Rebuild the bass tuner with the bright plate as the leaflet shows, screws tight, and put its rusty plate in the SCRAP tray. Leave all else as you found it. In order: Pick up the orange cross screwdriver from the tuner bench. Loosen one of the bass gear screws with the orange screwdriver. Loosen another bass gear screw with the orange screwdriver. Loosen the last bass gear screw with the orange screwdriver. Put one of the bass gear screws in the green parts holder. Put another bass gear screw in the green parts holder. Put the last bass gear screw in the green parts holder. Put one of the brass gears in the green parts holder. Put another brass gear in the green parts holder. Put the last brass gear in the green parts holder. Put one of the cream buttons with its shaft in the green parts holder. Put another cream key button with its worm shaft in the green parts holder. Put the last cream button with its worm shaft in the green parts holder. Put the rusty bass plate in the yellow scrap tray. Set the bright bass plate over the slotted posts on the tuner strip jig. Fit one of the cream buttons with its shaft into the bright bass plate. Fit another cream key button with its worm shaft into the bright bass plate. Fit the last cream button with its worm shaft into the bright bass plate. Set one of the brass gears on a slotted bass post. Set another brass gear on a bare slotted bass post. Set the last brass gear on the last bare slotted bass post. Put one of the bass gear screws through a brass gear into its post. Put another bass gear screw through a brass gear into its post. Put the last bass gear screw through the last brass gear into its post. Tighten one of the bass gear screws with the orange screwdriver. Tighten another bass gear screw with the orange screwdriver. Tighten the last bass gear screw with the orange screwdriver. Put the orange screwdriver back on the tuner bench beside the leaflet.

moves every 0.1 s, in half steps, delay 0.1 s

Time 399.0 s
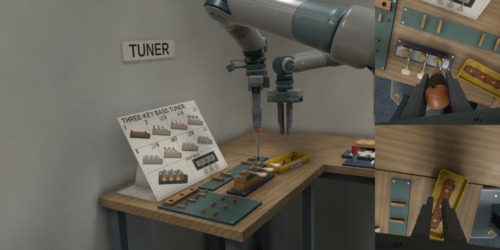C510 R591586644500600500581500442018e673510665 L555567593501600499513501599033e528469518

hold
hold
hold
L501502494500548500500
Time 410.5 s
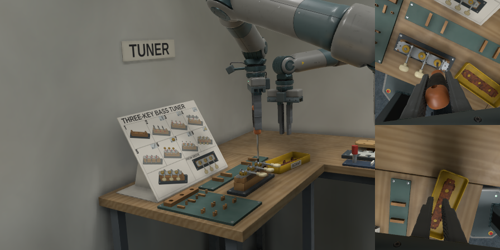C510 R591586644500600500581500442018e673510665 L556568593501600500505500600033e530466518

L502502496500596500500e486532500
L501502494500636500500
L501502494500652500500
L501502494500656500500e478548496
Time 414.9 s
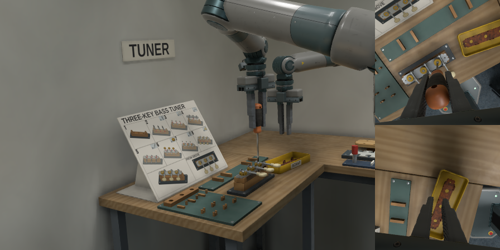C510 R591586644500600500581500442018e673510665 L556567593500600499579500562033e526473517

L500496497500360500500
L500500497500386500500e523470508
L500504497503426500500
L500510497
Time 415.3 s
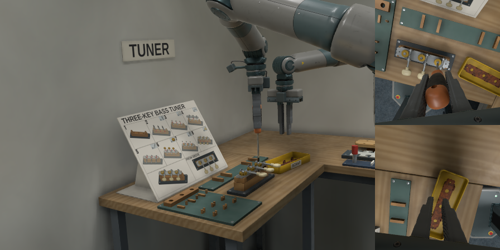C510 R591586644500600500581500442018e673510665 L556568593501600499515501599033e529467519

hold
hold
hold
L502502496499548498500
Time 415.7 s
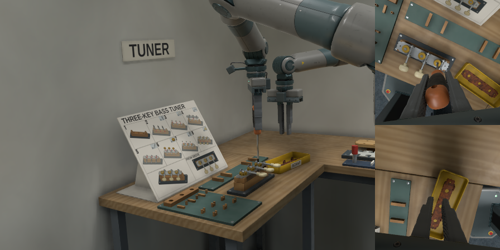C510 R591586644500600500581500442018e673510665 L556568593500600501505499600033e531465519

L502502496498596501500
L501502494498636501500e473550497
L501502494500652500500
L499502496499656498500e476550497
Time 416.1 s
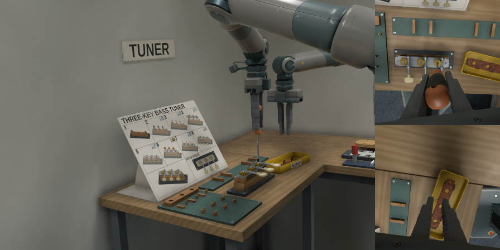C510 R591586644500600500581500442018e673510665 L556568593500600500551500586033e528469518

L499502496499658498500
L499502496500658500500e483544500
L499502496500658500500
L499502496500658500500e487538499
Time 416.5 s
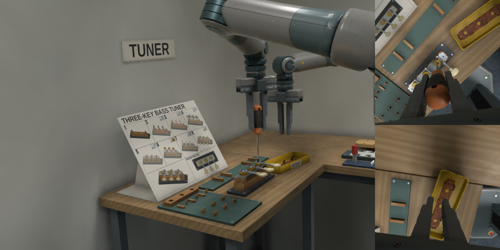C510 R591586644500600500581500442018e673510665 L555569593500600500599500516033e525475517

L499502496500658500500
L499502496500656500500
L499502498500656500500e490536500
L499502498500656500500
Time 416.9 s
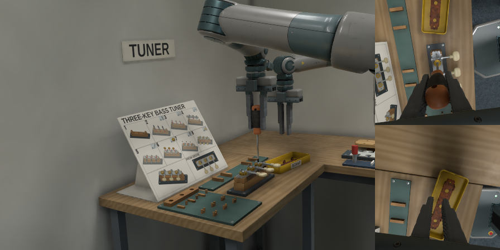C510 R591586644500600500581500442018e673510665 L555569593500600500576500435033e522481516

L502502499500658500500
L502502499500658500500e495532503
L502502499500658500500
L502502499500658500500
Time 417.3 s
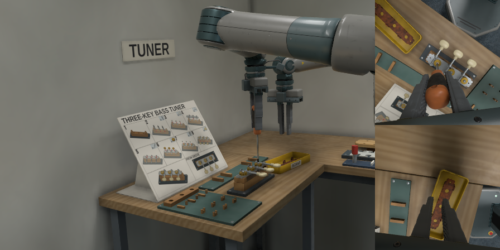C510 R591586644500600500581500442018e673510665 L555569593500600500500500400033e521486516

L503502498500658500500e497526502
L503502498500658500500
L502502496500658500500
L502502496500656500500e497528502
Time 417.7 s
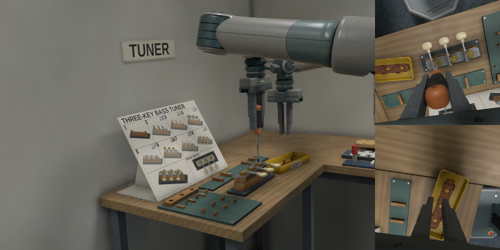C510 R591586644500600500581500442018e673510665 L555569593499600500424500435033e520489516

L502500496499648498500
L502496496499608498500
L502490496499556498500
L500488497500480500500e503488500
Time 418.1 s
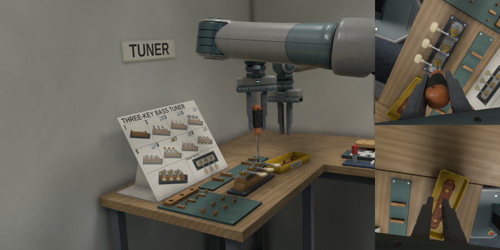C510 R591586644500600500581500442018e673510665 L555569593500600500400500503033e520492516

L500488497500416500500e505484504
L499492496500372500500e506482505
L499496496500354500500e505486504
L499498496500350500500
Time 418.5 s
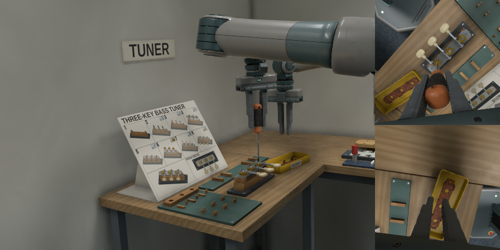C510 R591586644500600500581500442018e673510665 L555567593500600500408500462033e520490516

L499498496500348500500e506478501
L499498496500348500500
L501498494501348502500
L501496494501348502500e509478506
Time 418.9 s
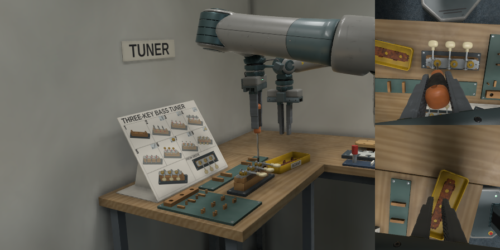C510 R591586644500600500581500442018e673510665 L555567593500600500468500405033e520487516

L501498494500348500500
L502496496500348500500e512474506
L502498496500348500500
L502496496500348500500e515468507
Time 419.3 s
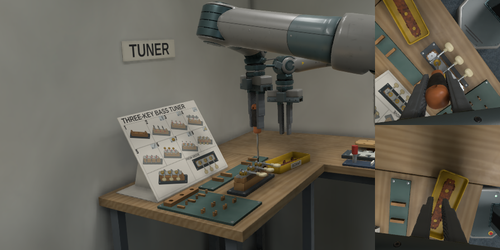C510 R591586644500600500581500442018e673510665 L555567593500600500550500413033e521483516

L504498495500348500500
L502496496500348500500
L502498496500348500500e515472507
L502496496500348500500
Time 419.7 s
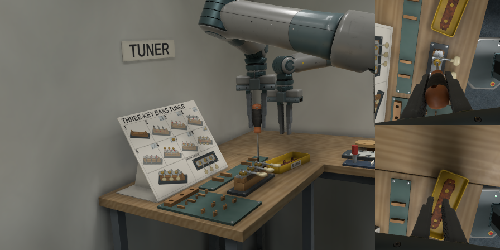C510 R591586644500600500581500442018e673510665 L555567593500600500598500480033e523478517

L502498496500346500500e520464508
L503498498502342499500
L502498499500340500500e527460511
L503496498500344500500
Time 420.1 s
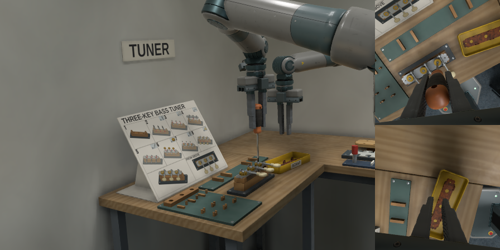C510 R591586644500600500581500442018e673510665 L556568593500600500579500562033e526472518

L502496499500360500500
L502498499500386500500e524472510
L500506497500428500500
L500510497503464500500
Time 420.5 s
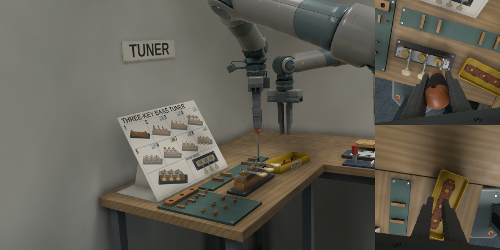C510 R591586644500600500581500442018e673510665 L556568593500600499515501599033e530466519

hold
hold
L500508497500500500500
L499508498500500500500
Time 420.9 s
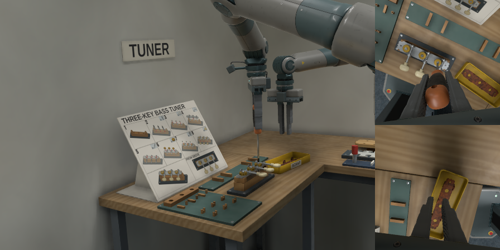C510 R591586644500600500581500442018e673510665 L556568593500600500505500600033e531464519

hold
L500508497
L500502497
L500494497
L500490497
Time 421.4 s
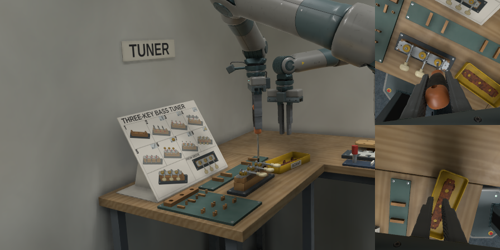C510 R591586644500600500581500442018e673510665 L556568593500600500505500600033e531464519

hold
hold
hold
hold
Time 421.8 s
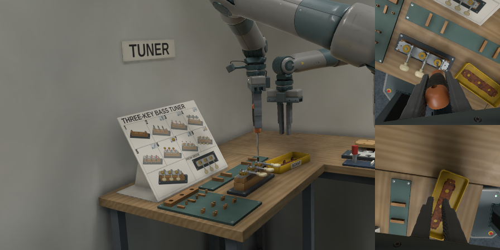C510 R591586644500600500581500442018e673510665 L556567593500600500505500600033e531464519

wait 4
L500498497
hold
hold
L496498498
L493500500
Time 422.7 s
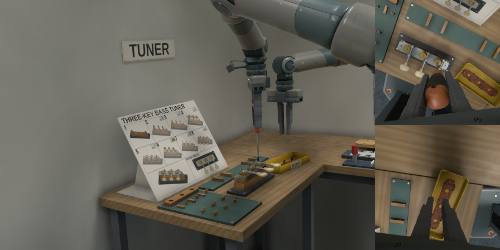C510 R591586644500600500581500442018e673510665 L556567593500600500505500600033e531464519

L493504500
L496508498
L500508497
L500508497
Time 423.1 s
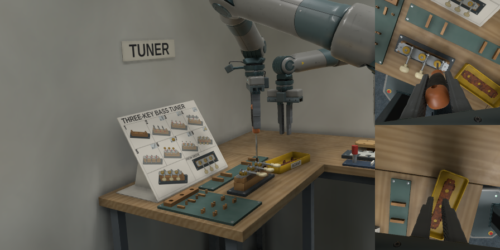C510 R591586644500600500581500442018e673510665 L554568593500600500505500600033e531465519

hold
hold
hold
hold
